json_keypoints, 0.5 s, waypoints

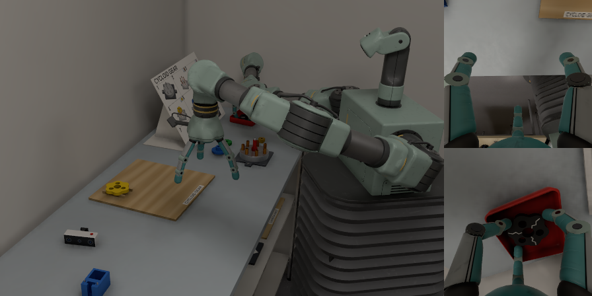R 221 -779 19, 0 0 -100, 2 -100 0, 70, tips 0 -21 145, 47 27 147, -46 27 147. L 540 73 231, 0 0 -100, 0 -100 0, 142, tips 0 82 147, 71 -41 147, -71 -41 147. Base. Camera 721 1244 842, -17 -89 -42, -98 17 3
{"right": {"points": [221.8, -779.0, 139.0, 220.5, -734.2, 18.9, 222.5, -824.3, 19.1], "thumb": [0.0, -21.2, 145.3], "index": [47.1, 26.7, 146.6], "middle": [-46.3, 27.3, 146.6]}, "left": {"points": [540.1, 73.0, 350.8, 539.9, -7.8, 230.7, 539.8, 154.3, 231.0], "thumb": [0.0, 82.0, 146.6], "index": [71.1, -41.0, 146.5], "middle": [-71.1, -41.0, 146.5]}, "base": [0.0, 0.0, 0.000]}

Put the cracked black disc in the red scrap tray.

{"right": {"points": [222.0, -779.1, 138.9, 220.7, -734.3, 18.8, 222.7, -824.3, 19.0], "thumb": [0.0, -25.0, 145.5], "index": [44.8, 25.6, 146.6], "middle": [-44.7, 26.7, 146.6]}, "left": {"points": [540.1, 73.0, 350.7, 540.1, -7.9, 230.6, 540.0, 154.2, 230.8]}}
